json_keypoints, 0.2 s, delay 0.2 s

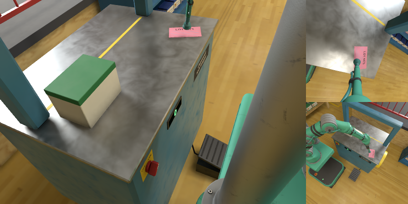R 558 451 820, 29 16 -94, 78 53 33, 40. Camera -189 199 1247, 59 35 -73, 43 -90 -8
{"arm": {"points": [524.0, 432.2, 933.5, 534.8, 435.7, 810.4, 581.9, 467.3, 830.0]}}

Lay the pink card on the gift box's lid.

{"arm": {"points": [531.2, 436.1, 918.1, 557.7, 450.1, 801.5, 573.4, 460.6, 808.0]}}
